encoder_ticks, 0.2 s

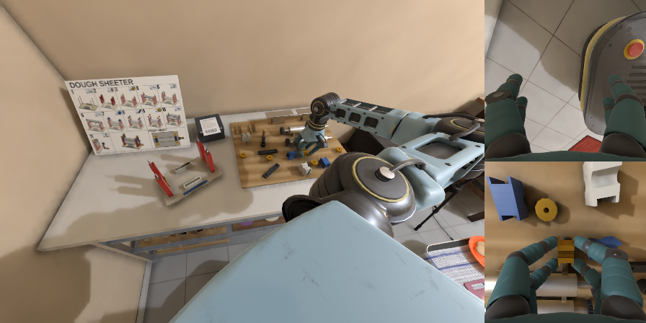R joints 94 117 -109 105 -96 76 112, 253 -578 836, 0 0 -100, 55 84 0, 18, tips 19 -16 130, 19 18 131, -19 18 130, -19 -16 131. L joints -13 22 -45 42 -163 18 -58, 92 290 374, 0 0 -100, 0 -100 0, 112, tips 19 66 131, 19 -66 131, -19 -66 131, -19 66 131. Torso joints 662. Base. Head -44 52. Camera 105 -55 1356, 44 -43 -78, -70 -72 0
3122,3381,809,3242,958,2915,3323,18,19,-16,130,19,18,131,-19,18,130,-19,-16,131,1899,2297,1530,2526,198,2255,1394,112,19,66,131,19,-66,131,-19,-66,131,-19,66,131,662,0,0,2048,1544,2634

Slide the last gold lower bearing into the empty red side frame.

3145,3378,887,3301,970,3017,3353,3,18,-7,127,19,4,126,-19,5,126,-19,-4,126,1900,2298,1530,2526,200,2254,1393,112,19,66,131,19,-66,131,-19,-66,131,-19,66,131,662,0,0,2048,1544,2634
